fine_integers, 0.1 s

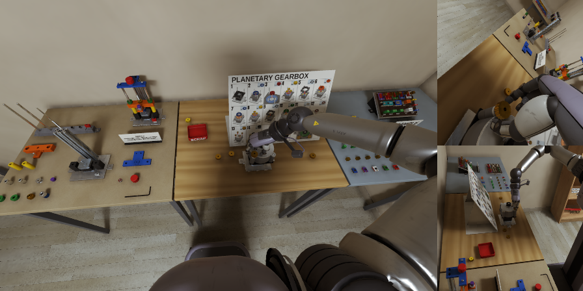R 436 -162 127, 0 -2 -100, 14 99 -2, 18, tips 13 18 104, 12 61 106, 6 37 62, -8 34 55. Base. Camera 121 -8 669, 55 -4 -83, -7 -100 0
43589,-16162,12719,2243,31287,-383,1832,1257,1790,10431,1240,6074,10557,559,3691,6246,-819,3379,5512,0,0,0

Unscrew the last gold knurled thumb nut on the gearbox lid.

43626,-15823,12571,6450,30737,35,1805,1243,1803,10431,1208,6094,10550,557,3699,6265,-821,3378,5522,-1,4,0
